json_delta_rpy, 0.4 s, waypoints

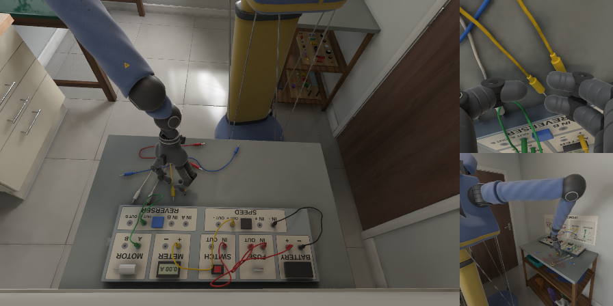R 616 -549 31, 36 -9 -93, 56 82 14, 20, tips 0 -22 159, 15 21 160, -15 21 160. Base. Camera 961 -482 793, -49 17 -86, 21 97 8

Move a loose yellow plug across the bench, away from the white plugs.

{"arm": {"position": {"x": 22.2, "y": -10.1, "z": -19.9}, "rotation": {"roll": 0.1, "pitch": -0.1, "yaw": 1.4}, "grip": 0.14, "index": {"index_x": 0.0, "index_y": -0.1, "index_z": 0.1}, "middle": {"middle_x": 0.0, "middle_y": 0.2, "middle_z": 0.1}}}
